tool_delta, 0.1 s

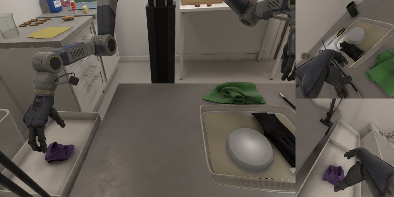R -348 455 433, 0 100 -1, -25 -1 -97, 93, tips 15 -7 124, 24 101 126, 6 101 125, -10 40 66, -21 39 59. L 451 365 586, 0 100 0, 29 0 96, 36, tips 15 -22 124, 24 -72 125, 6 -72 126, -10 -41 66, -21 -39 59. Base. Camera 1267, -5 60 80, 100 8 0

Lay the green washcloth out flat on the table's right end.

R504486482501500500499t500500500i500499500m500500500r500500499l500500500 L500500500500500500501t500499500m500501500r500500500l501500499 B500500500
